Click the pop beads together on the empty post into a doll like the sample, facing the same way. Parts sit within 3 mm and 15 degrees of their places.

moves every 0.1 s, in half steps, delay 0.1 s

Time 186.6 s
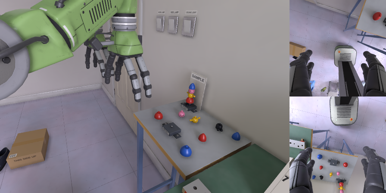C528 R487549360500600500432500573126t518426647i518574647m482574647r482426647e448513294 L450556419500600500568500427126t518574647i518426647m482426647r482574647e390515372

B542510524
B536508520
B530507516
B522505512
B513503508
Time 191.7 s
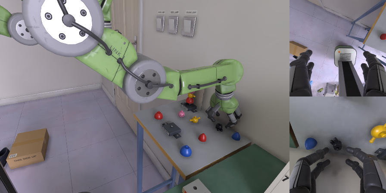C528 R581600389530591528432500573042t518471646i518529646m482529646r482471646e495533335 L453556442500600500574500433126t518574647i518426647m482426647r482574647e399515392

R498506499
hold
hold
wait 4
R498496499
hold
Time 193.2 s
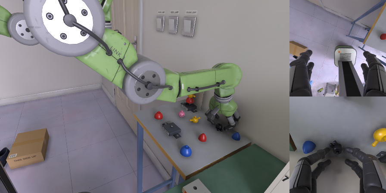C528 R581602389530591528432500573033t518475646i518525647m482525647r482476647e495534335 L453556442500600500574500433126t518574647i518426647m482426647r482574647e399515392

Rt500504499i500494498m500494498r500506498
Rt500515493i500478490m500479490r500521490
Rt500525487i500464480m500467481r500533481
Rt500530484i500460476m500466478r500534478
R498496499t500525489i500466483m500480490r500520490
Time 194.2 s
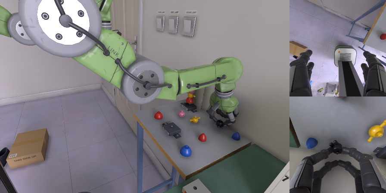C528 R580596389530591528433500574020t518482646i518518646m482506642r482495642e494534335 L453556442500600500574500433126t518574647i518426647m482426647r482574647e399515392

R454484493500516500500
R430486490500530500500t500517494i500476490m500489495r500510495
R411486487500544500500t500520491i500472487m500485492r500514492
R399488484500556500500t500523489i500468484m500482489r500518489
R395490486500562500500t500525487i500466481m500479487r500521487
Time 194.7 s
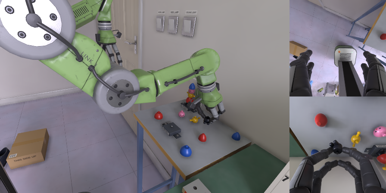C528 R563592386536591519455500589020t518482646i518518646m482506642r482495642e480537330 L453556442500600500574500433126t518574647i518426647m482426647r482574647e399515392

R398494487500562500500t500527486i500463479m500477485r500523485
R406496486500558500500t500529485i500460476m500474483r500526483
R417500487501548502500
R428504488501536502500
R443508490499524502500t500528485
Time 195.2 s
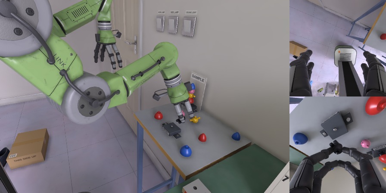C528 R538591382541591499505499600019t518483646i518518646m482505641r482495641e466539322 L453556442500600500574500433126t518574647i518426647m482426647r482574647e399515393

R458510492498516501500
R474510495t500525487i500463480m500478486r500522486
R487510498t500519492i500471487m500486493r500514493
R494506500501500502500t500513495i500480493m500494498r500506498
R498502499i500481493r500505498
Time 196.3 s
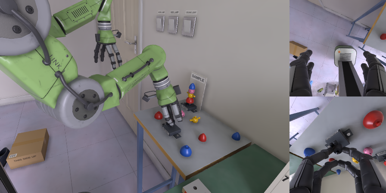C528 R530594380540591494515500599020t518482646i518518646m482506642r482494642e463540319 L453556442500600500574500433126t518574647i518426647m482426647r482574647e399515393

R499510498
R499510498t500513495i500480492m500494497r500507497
R498510499
R498508499
R498506501t501515494i499478491m500491496r500509496
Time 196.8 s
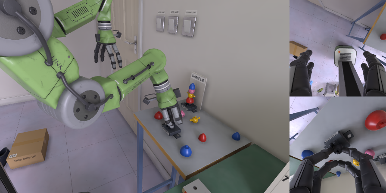C528 R530597380540592494515500599020t518482646i518518646m482506642r482494642e463540319 L453556442500600500574500433126t518574647i518426647m482426647r482574647e399515393

R500504500i499478491
R498502499t501517493i499477490m500489495r500510495
Rt500520491i499473487m500486492r500514492
Rt500522489i499469484m500483490r500517490
Rt500526487i499464481m500478487r500522487
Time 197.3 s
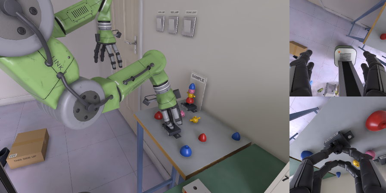C528 R531598380540591494515500599020t518482646i518518646m482506642r482495642e464540319 L453556442500600500574500433126t518574647i518426647m482426647r482574647e399515393

R498508499t500528485i499461477m500475484r500525484
R498514499t501529485i499460476m500474483r500526483
R498518499i499460476
R498520499t501529485i499460476
hold
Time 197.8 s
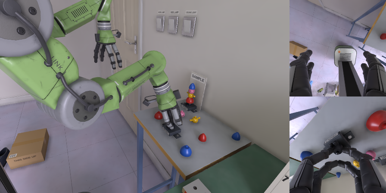C528 R531598380540591494515500599019t518483645i518518646m482505641r482495641e464540320 L453556442500600500574500433126t518574647i518426647m482426647r482574647e399515393

hold
R498510499i500459475m500474483r500526482
R496500499
hold
R496500501
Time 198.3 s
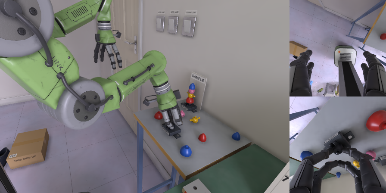C528 R531598380540592494514500599018t518483645i518518646m482505641r482495641e464540320 L453556442500600500574500433126t518574647i518426647m482426647r482574647e399515393

hold
hold
Rt500515493i500477490m500486492r500514492
Rt500499500i500499500m500499500r500501500
Ri500501500m500501500r500499500
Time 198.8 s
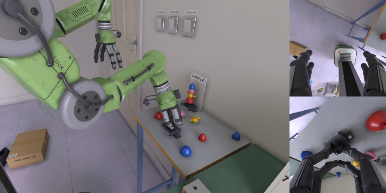C528 R531598380540591494514500599019t518482645i518518646m482505641r482495641e464540320 L453556442500600500574500433126t518574647i518426647m482426647r482574647e399515393

Rt500499500i500502500m500501500r500499500
Rt500499500i500502500m500501500r500499500
Rt500498500i500502500m500502500r500498500
Rt501491500i500508500m500514502r500486502
Rt501483500i500513500m500521503r500478503
R499500498t501482500i500511500m500521503r500479503
Rt500492500m500514502r500486502
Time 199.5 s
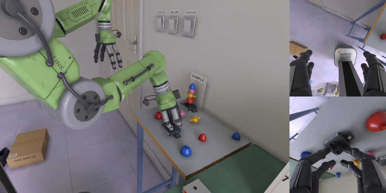C528 R530598381540592494515500599038t518472646i518526646m482518644r482482644e463540319 L453556442500600500574500433126t518574647i518426647m482426647r482574647e399515393

Rt500501501m500508502r500493502
Rt500505501r500496501
hold
hold
R498492499
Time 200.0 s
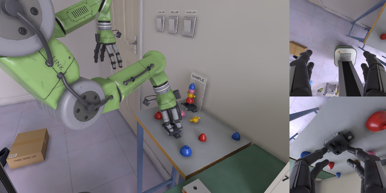C528 R530598380540592494515500599050t518467647i518533646m482533647r482468646e463540319 L453556442500600500574500433126t518574647i518426647m482426647r482574647e399515393

R498480499
R497472503500498500500
R493472512501496502500
R487474527500492508500
R481478541500484515500
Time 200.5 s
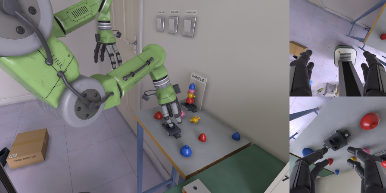C528 R529592383539592496512499599050t518467647i518533646m482533647r482467646e464540320 L453556442500600500574500433126t518574647i518426647m482426647r482574647e399515393

R478484553500478521500
R477488557501476523500
R476494553500478521500
R477496549499480519500
R480500544501484516500
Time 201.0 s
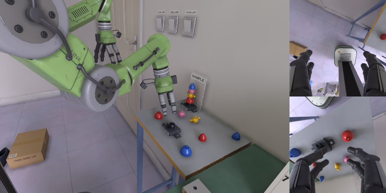C528 R523590397522598501493501600050t518467647i518533646m482533647r482467646e469537330 L453556443500600500574500433126t518574647i518426647m482426647r482574647e399515393

R482508537500488513500
R487512525500492508500
R493512512501496504500
R497510503
hold
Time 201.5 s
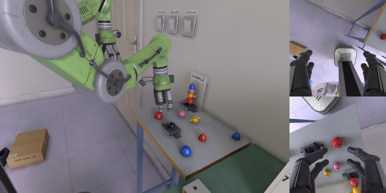C528 R519593405513599502484500599050t518467647i518533646m482533647r482467646e473536336 L453556443500600500574500433126t518574647i518426647m482426647r482574647e399515392

hold
R499498498
hold
R499504498
R499516498
R499526498
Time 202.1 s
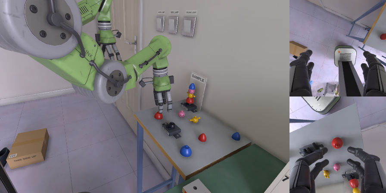C528 R519594405513599502484500599050t518467647i518533646m482533647r482467646e473536336 L453556442500600500574500433126t518574647i518426647m482426647r482574647e399515392

R499532498
R499532498
R499528498
R499520498
R499512498
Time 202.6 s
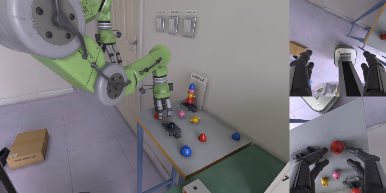C528 R520602405513599502484500599050t518467647i518533646m482533647r482467646e473538336 L453556442500600500574500433126t518574647i518426647m482426647r482574647e399515392

hold
R498500499
R498500499
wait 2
Rt500506500i500495500m500494500r500505500
Rt500511500i500489500m500489500r500511500
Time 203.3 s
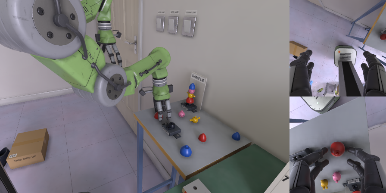C528 R520603405513599502484500599050t518467647i518533646m482533647r482467646e473538336 L453556442500600500574500433126t518574647i518426647m482426647r482574647e399515392

Rt500512500i500488500m500488500r500512500
Rt500501500i500496500m500496500r500504500
Rt500510497i500486496m500487496r500513496
Rt500523489i500468485m500470485r500529486
Rt500535482i500454473m500457473r500542474
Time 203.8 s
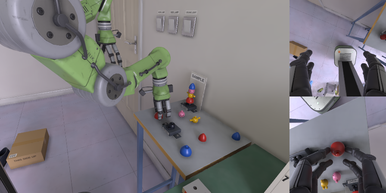C528 R519603405513599502484500599033t518476647i518525646m482518645r482482645e473538336 L453556442500600500574500433126t518574647i518426647m482426647r482574647e399515392

Rt500534482i500455473m500467478r500532479
R499492498t500535482i500452471m500473483r500527483
R499478498m500474484
R499468498t500529487i500458478m500480490r500520490
R499464498t500523491i500466485m500487494r500513494
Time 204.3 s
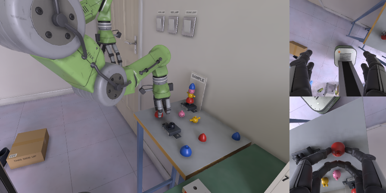C528 R520600405513599502484500599029t518479645i518524646m482504640r482495640e473538336 L453556442500600500574500433126t518574647i518426647m482426647r482574647e399515392

R504464486t500516495i500474491m500495499r500505499
R514466471t500515495i500477492m500497499r500503499
R523470451t500517495i500475492m500495498r500505498
R531470436t500520493i500472489m500492495r500509495
R534476431t500522492i500469487m500489494r500512494
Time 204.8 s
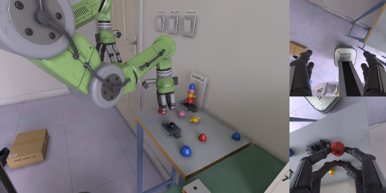C528 R523591397513599503484499599030t518478646i518524646m482505641r482493641e472537333 L453556443500600500574500433126t518574647i518426647m482426647r482574647e399515392

R531484436t500523491i500467486m500488493r500513493
R526492446t500523490i500466485m500487493r500514493
R518500457t500524490i500465484m500486492r500514492
R512508471t500520492i500470488m500490495r500510495
R506510486t500513495i500479493m500499500r500501500
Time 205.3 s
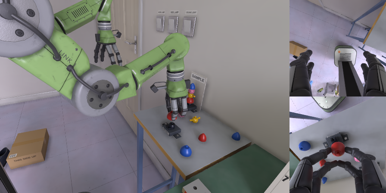C528 R531589383513599503484499599030t518478646i518524646m482505641r482494641e470537326 L453556442500600500574500433126t518574647i518426647m482426647r482574647e399515393

R502508493t500509497i500485496m500505502r500496502
Rr500496502
Rt500510497m500503501
Rt500511497i500483495m500501500r500499500
Ri500482494m500498499r500501499
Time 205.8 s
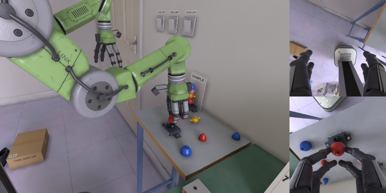C528 R531590381513599502484500599031t518477647i518525647m482509642r482490643e470537325 L453556442500600500574500433126t518574647i518426647m482426647r482574647e399515393

R498502501t500512496r500502499
R498506501
R498508499
R498510499
R498512499
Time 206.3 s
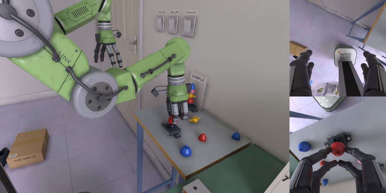C528 R531592382513599502484500599031t518477647i518524647m482507642r482492642e470537325 L453556442500600500574500433126t518574647i518426647m482426647r482574647e399515393

R498510499
R499508498i500484495m500501500r500499500
R500508500
Rt500513496i500482494m500499500r500501500
Rt500516495i500478492m500495498r500505498
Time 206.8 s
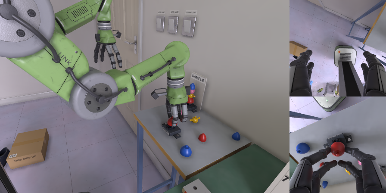C528 R531594382513599502484500599031t518477647i518524646m482508642r482491642e469538325 L453556442500600500574500433126t518574647i518426647m482426647r482574647e399515393

Rt500520492i500473489m500490495r500510495
Rt500522491i500470488m500488494r500512494
Rt500524490i500468486m500487493r500513493
R499510498t500525489i500466484m500485492r500515492
R499518498i500466485
R499522498t500524490m500486493
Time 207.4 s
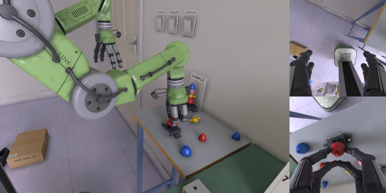C528 R531594382513599502484500599030t519478646i518523646m482505640r482494641e470538325 L453556442500600500574500433126t518574647i518426647m482426647r482574647e399515393

R499528498t500526489i500465484m500485492
R499528498t500528488i500463482m500483490r500518490
Rt500530487i500461481m500481488r500520488
Rt500531486i500459479m500479487r500522487
hold
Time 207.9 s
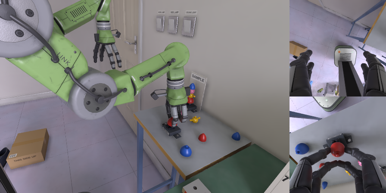C528 R531595382513599503484500599030t519477646i518523645m482505640r482494641e470538325 L452556442500600500574500433126t518574647i518426647m482426647r482574647e399515393

hold
R499514498
R499502498
R500496500
R500492500
Ri500460480m500480488r500520488
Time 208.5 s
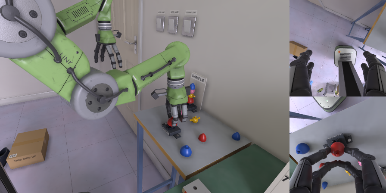C528 R531595382513599502484500599029t519478646i518523645m482505640r482495641e470538325 L453556443500600500574500433126t518574647i518426647m482426647r482574647e399515393

hold
Rt500529487i500461480m500481489r500519489
R500494500t500528488i500462481m500482490r500518490
Rt500521492i500470488m500487493r500514493
Rt500507498i500489497m500495498r500505498
Rt500499500i500501500m500501500r500499500
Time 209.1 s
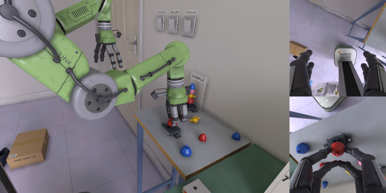C528 R531594381513599502484500599029t519478646i518523646m482505641r482494641e469538325 L453556442500600500574500433126t518574647i518426647m482426647r482574647e399515393

Ri500501500
Rt500499500i500502500m500501500r500499500
Rt500498500i500502500m500502500r500498500
Rt500495499i500505499m500508501r500492501
Rt500492500i500506500m500517504r500484504
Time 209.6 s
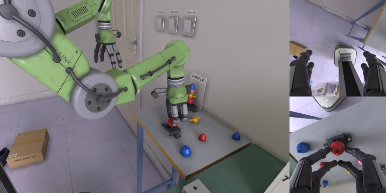C528 R531594382513599502484500599035t519475647i518526647m482508641r482491642e469538325 L453556442500600500574500433126t518574647i518426647m482426647r482574647e399515393

Rt500495500i500504500m500518504r500483504
Rt500499501i500501501m500515504r500486504
R498496499m500509502r500491501
R498486499r500495501e500490500
R500478500
